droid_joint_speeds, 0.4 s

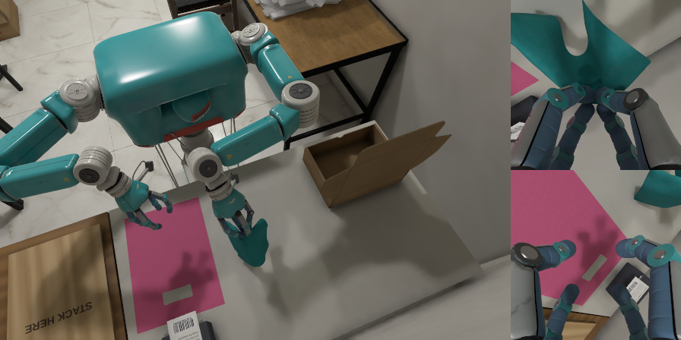R joints 78 72 -54 131 83 -72 82, 435 -178 175, 40 32 -86, 91 -12 39, 54, tips 0 -33 123, 34 0 123, 0 34 123, -34 0 124. L joints 100 24 -74 85 60 -95 7, 564 22 175, 59 17 -79, -30 95 -2, 7, tips 0 9 123, 11 0 123, 0 -11 122, -10 0 123. Torso joints 354. Base. Camera 811 -25 944, -46 16 -88, 39 92 -3

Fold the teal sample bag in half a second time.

[-0.31, 0.36, 0.10, -0.36, 0.55, 0.16, -1.29, 0.57, 0.000, 0.000, 0.000, 0.000, 0.000, 0.000, 0.000, 0.000, 0.000, 0.000, 0.000, 0.000, -0.18, 0.22, -0.04, 0.38, -0.18, 0.00, 0.36, 0.95, 0.000, 0.000, 0.000, 0.000, 0.000, 0.000, 0.000, 0.000, 0.000, 0.000, 0.000, 0.000, 0.000, 0.000, 0.000, 0.000]
